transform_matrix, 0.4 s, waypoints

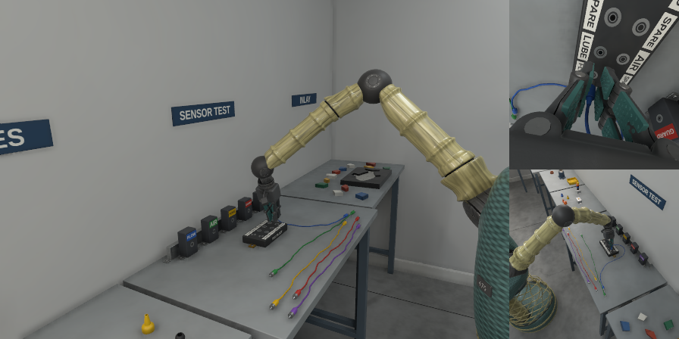R 726 -546 78, -15 -31 -94, 90 -44 1, 13. Base. Camera 666 799 590, 9 -97 -23, -100 -9 -4
matrix: 0.417 0.897 -0.146 0.726 0.842 -0.442 -0.309 -0.546 -0.342 0.006 -0.940 0.078; gripper: 0.013
base: 0.000 0.000 0.000

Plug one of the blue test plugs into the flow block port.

matrix: 0.416 0.899 -0.139 0.726 0.843 -0.438 -0.311 -0.544 -0.340 0.012 -0.940 0.066; gripper: 0.000
